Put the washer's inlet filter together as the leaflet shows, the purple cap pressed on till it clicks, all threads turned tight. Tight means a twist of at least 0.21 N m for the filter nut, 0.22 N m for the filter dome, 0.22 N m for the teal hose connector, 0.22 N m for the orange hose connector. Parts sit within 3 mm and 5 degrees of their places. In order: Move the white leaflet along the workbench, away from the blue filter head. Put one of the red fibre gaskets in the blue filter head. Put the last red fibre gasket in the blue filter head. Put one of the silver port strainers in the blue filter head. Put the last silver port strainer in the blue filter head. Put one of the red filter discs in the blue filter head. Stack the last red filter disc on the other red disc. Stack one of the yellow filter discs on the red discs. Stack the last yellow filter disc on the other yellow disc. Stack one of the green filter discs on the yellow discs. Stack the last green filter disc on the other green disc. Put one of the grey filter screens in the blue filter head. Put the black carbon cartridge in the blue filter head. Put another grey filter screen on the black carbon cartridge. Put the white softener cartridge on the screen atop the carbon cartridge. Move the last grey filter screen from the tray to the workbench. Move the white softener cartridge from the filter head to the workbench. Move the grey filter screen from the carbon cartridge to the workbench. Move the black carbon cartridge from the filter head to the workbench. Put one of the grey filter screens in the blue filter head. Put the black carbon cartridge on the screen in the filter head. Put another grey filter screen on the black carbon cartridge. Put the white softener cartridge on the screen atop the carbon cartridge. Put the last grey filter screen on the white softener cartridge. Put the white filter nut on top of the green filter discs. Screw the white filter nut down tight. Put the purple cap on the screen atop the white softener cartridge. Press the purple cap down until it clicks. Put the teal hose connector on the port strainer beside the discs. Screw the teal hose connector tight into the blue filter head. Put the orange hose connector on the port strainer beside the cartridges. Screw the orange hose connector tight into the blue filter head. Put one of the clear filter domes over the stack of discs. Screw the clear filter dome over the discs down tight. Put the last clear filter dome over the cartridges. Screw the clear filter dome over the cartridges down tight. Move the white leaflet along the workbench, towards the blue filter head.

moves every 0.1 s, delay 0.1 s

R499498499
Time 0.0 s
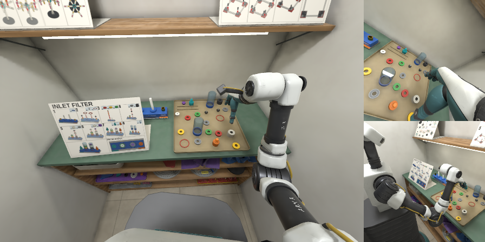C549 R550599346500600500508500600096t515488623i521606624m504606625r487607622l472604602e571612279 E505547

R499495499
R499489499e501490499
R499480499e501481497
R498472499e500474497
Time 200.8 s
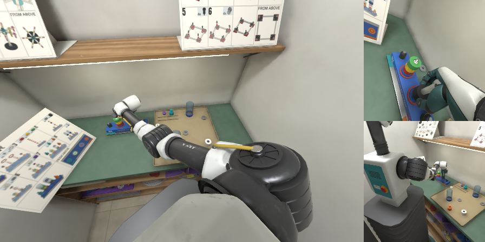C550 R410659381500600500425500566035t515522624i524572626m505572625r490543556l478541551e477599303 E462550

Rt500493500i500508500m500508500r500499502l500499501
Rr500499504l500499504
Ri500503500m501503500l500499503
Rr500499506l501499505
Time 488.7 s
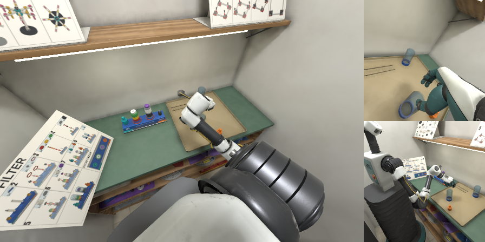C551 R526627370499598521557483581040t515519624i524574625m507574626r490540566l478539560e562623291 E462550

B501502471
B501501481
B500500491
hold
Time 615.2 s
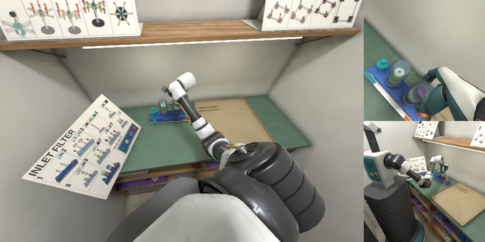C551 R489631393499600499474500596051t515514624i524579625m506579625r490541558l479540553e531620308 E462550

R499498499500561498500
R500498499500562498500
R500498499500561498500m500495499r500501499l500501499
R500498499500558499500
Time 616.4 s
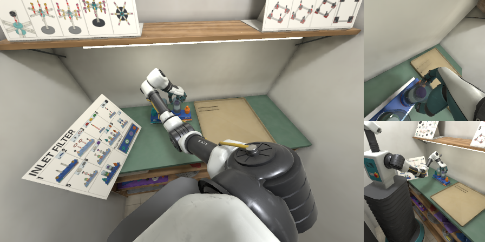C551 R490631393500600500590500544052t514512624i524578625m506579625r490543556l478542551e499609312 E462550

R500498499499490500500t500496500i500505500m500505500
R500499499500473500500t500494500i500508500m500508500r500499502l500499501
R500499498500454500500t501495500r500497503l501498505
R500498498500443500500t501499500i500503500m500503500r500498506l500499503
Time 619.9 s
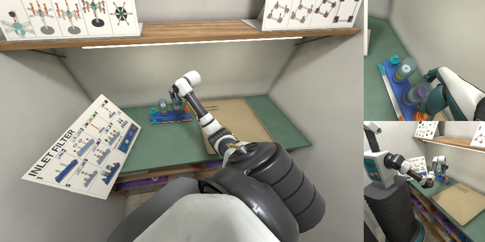C551 R489631393500600499447500585050t515514625i524579626m506579625r490540560l479540554e538618311 E462550

R499498499500561499500
R499498499500561499500
R499498499500562499500r500501499l500501498
R499498499500562498500
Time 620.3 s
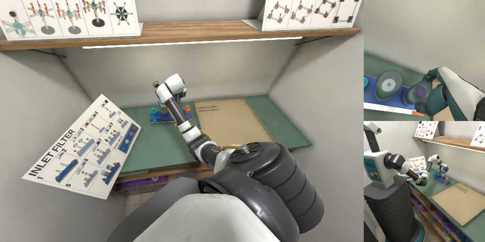C551 R490631393499600500535501594051t515513624i524579625m506578625r490541557l478541552e511619306 E462550

R499498500499561499500
R499497499500549499500i500495500m500495499r499502499
R499497499500527499500
R500497499500509499500
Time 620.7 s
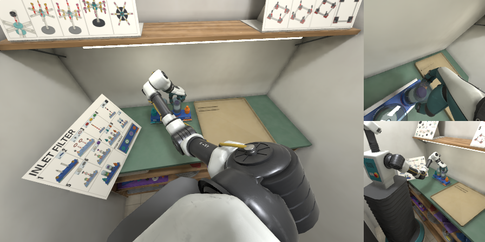C551 R490631393499600500586501551051t514513624i523578625m506578625r490542556l478542551e501610311 E462550

hold
R500497500
hold
Rt503511499i499496499m500496499
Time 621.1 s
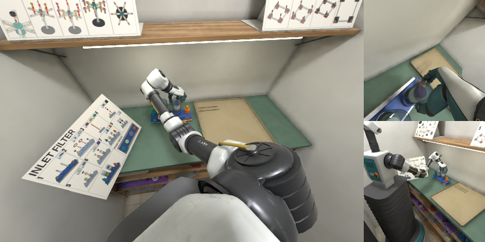C551 R490631392500600501590500544051t514513624i524579626m506578625r490543556l478542551e499609312 E462550

R500497500499499500500t501504500i500499500m500498500
R500497500499497500500t500499500i500501500m500501500
R500498500500495500500t500497500i500503500m500503500
R500498499500490500500t500495500i500505500m500505500
R500499499499473500500t501494500i500507500m500507500r500498504l500498504
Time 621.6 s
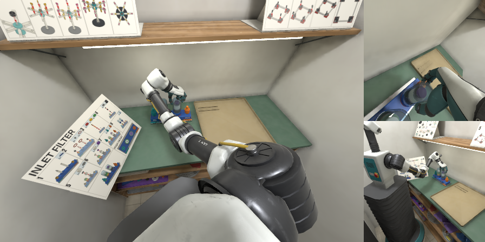C551 R490631393500600500588500548056t513510624i524581626m506580626r490543556l478542551e500610311 E462550

R500499498499454501500t502497500l500499503
R500499498500443501500t501500500r500498507l501498506
R500498498501441500500t501501500r500500504l501500503
R500498499501440500500r500500504l500500503
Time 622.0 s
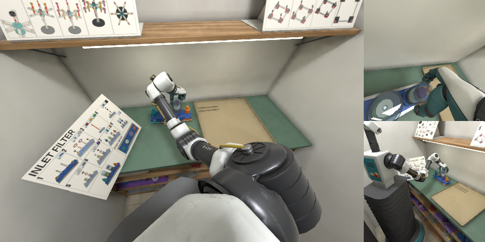C551 R490631393500600499545501589065t515506624i524587626m506586626r490541562l478540556e513619306 E462550

R499498499500440500500l500500502
R499498498500440501500r500500502
R499498498500440501500r500500502
R500498498500440501500l501500501
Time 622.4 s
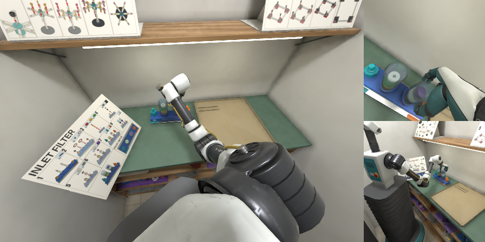C551 R489631393501600500476500597065t515507624i524587626m506586626r490541564l478540558e529621308 E462550

R500497498499440501500r500499501
R500497499499442501500
R499497499499445502500l500499501
R499497499499462502500
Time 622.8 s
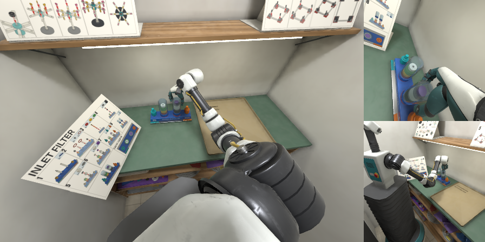C551 R489631392502600500409501541065t515507624i524587626m506586626r490540566l479540559e544609319 E462550

R499497499
R500498499500496501500
hold
hold
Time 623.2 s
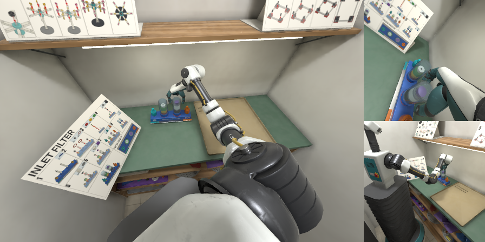C551 R489631392500600500402500518065t515507624i524587626m506586626r490540566l478539560e543607321 E462550

hold
Rt500505500i500496500m501495500
hold
Rt500505500i500496500m500495500
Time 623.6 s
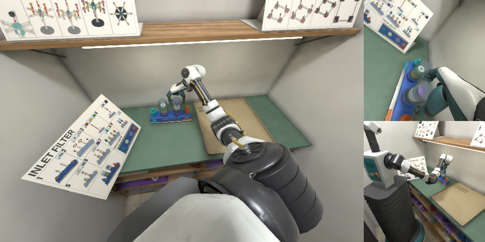C551 R489631393500600500402500518063t515508624i524586626m506585626r490540566l478539560e543607321 E462550

Rt500504500i500496500m500495500
Rt500504500i500495500m500495500
R500498498t500504500m500499500
Rt500502500i500499500m500498499
Rt500507500i500497500m500496499r500500498l500501498
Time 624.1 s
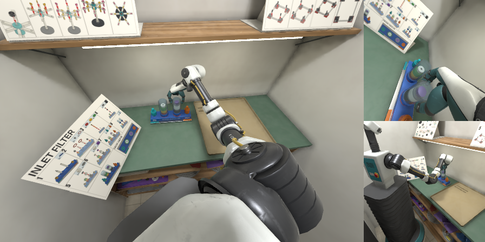C551 R489631393500600500402500518053t515513625i524581626m506580625r490540566l478539560e543607321 E462550

Rt501512498i499495499m500493498r500500497l501500497
Rt501513498i499494499r500500497l501501497
R500498498500509499500t501513498i499492499m500492498r500500497l501501497
R500498498500528499500r500500497
R500498498500544500500r500500497l500500498
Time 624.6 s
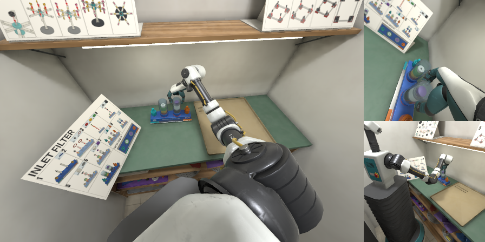C551 R489631392500600500403500526050t515515624i523581625m506579625r490540562l479540556e545609319 E462550

R500498498500551500500r500500497l500500498
R499498499500552500500
R499498499500553500500r500501497l500501498
R499498499501554499500
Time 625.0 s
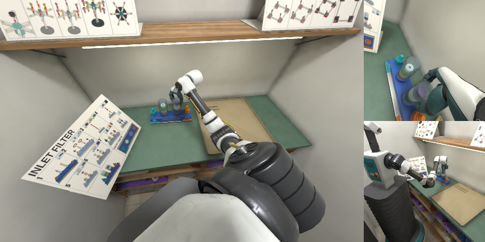C551 R489631393500600499434500575050t515514624i524580625m507579625r490540559l479540554e542616312 E462550

R499498499500553499500
R499498499500553499500i500494499r500501499l500501498
R499498499500553499500
R499498499500553499500
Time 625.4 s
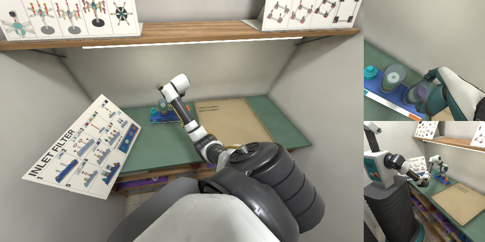C551 R489631393499600499500501600050t515513624i524579625m507578625r490541557l478541552e523621306 E462550

R499497499500553499500i499495500r500501499
R499497499500553499500
R499497500499553499500
R499497500499544499500t503514499r499501500
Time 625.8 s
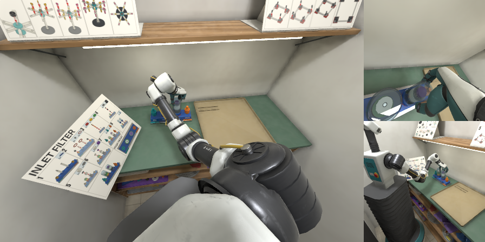C551 R490632393499600500565501576050t514513624i524579625m507578625r490542556l478542551e506616308 E462550

R500497499500525499500
R500497499500509499500
Rt505515498m500494499
hold
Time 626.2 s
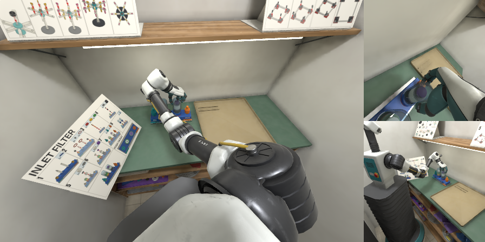C551 R490632392500600500590500544051t513513624i523579625m506578625r489543556l478542550e499609312 E462550

Rt504512499i500496500m500495500
R500497500500499500500t501504500i500498500m500498500
R500497500500498500500t499499500i500501500m500501500
R500498500500495500500t499497500i500503500m500503499
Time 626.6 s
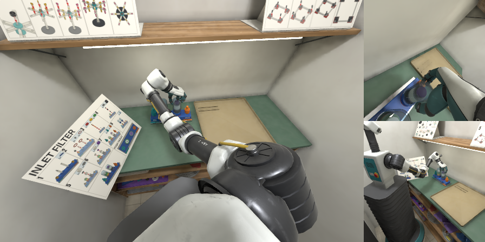C551 R490631393500600500590500544052t514512624i524579626m506578626r489543556l478542550e499609312 E462550

R499498500500491500500t500496500i500505500m500505500
R499499499499475500500t501495500i500506500m500507500r500500503l500499501
R500499498499456500500r500499504l501498505
R501499498500444500500t501499500r501496505l500498504
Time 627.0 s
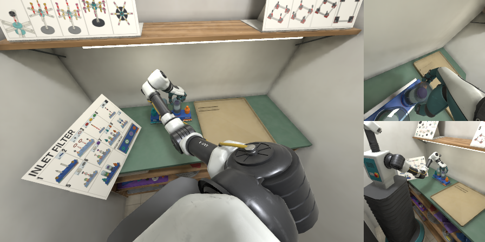C551 R489632393500600499577500564063t514507624i524585626m506585625r490543558l478541551e504614308 E462550

R500498498501441501500r500498505l501499506
R500497498501440501500r500501504
R499498499500439500500r500501503l501500504
R499498499500440500500r500500502l500500502
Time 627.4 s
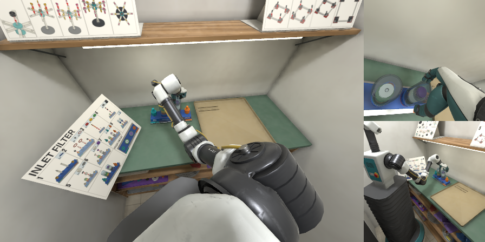C551 R490632393500600500508500600064t515507624i524586626m506586625r490541564l479540558e523621306 E462550

R499498499500440501500
R499498498500441501500r500499501
R500498498499441501500
R500497498499441501500
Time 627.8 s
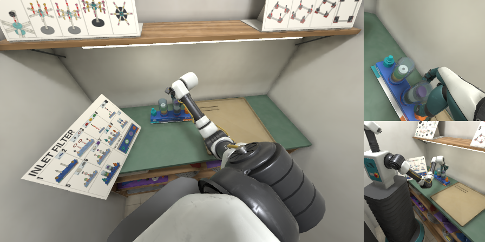C551 R489632393502600500433501574064t515507624i524586626m506586625r490540566l478539559e542615313 E462550

R500497499499444502500
R499497499500460502500
R499497499500481502500
hold
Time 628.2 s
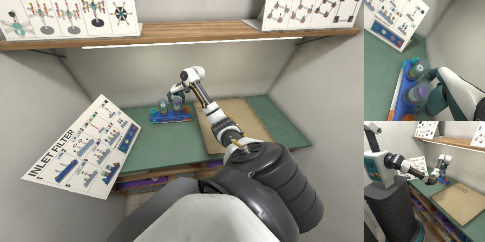C551 R489632392500600501402500520064t515507624i524586626m506586625r490540566l478539559e543607320 E462550

hold
hold
hold
Rt500504500i500497500m500497500
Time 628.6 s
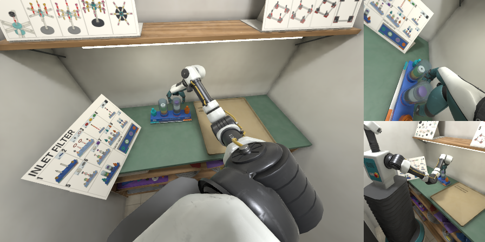C551 R489632392500600500402500518064t515507624i524586626m506586625r490540566l478539559e543607321 E462550

Rt500505500i500496500m500495500
Rt500505500i500496500m500495500
Rt500505500i500495500m500495500
Rt500504500i500495500m500495500
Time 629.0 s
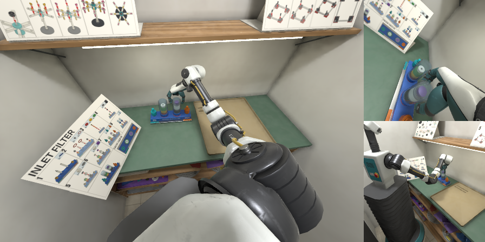C551 R489632392500600500402500518053t515512624i524580626m506580625r490540566l478539559e543607321 E462550

Rt500499500i500495500m501500500
Rt500503500i500499500m500499500
Rt501509499i500497499m500496499r500501498l501500498
R501498498500501500500t501514498i499495499m499494498r500500497
R500498499500517499500t501513499m500494499r500500497l501500497
R500498499500537499500t501513499i499492500m500492499r500500497
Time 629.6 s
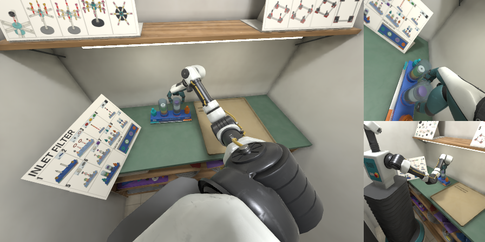C551 R489632392500600500402500520051t515515624i524581625m506580625r490540564l479540557e543607321 E462550

R500498498500552500500r500500497l500500498
R500498498500557500500r500500497l500500498
R500498499500558500500r500500497l500500498
R499498499500559499500
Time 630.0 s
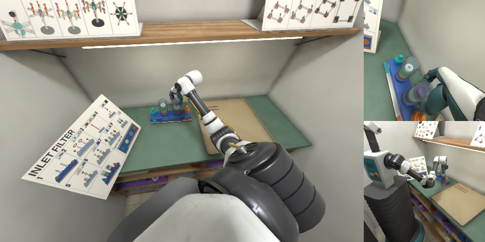C551 R489632393500600499437500578051t515514625i524580626m506580625r490540560l479540555e543615313 E462550

R499498499500560499500i499493499r500501497l500501498
R499498499500561499500
R500498499500561499500
R500498499500561499500t500514498m500494499r500501499l500501499
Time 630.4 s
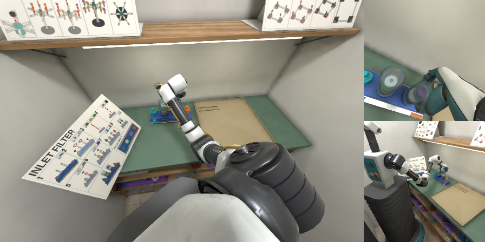C551 R490632393499600500523501597051t515513625i524579626m506578625r490541557l478541552e517621306 E462550

R499498499500562499500
R499498499499562498500
R499497499499552498500t502515498i499495499r499501499l500501499
R500497499500529499500
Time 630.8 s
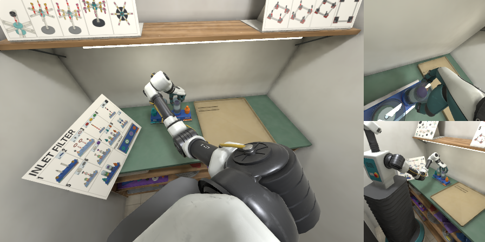C551 R490632393499600500582501558051t513513624i524578625m506578625r490542557l478541552e503614309 E462550

hold
hold
Rt504515499r500501500
Rt503512499i500496500m500496499
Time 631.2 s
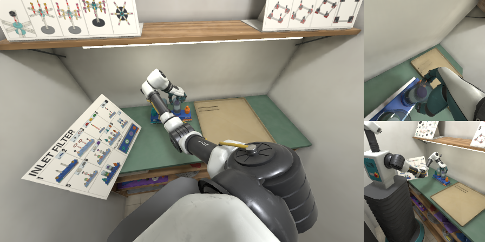C551 R490632392500600501590500544051t513513624i523578625m506578626r490542556l478542551e499609312 E462550

R500497499499499500500t501504500i500499500m500498500
R500497499499498500500t499499500i500501500m500501500r500499500
R500498500499496500500t499497500i500503500m500503500
R500499499500491500500t500496500i500505500m500505500
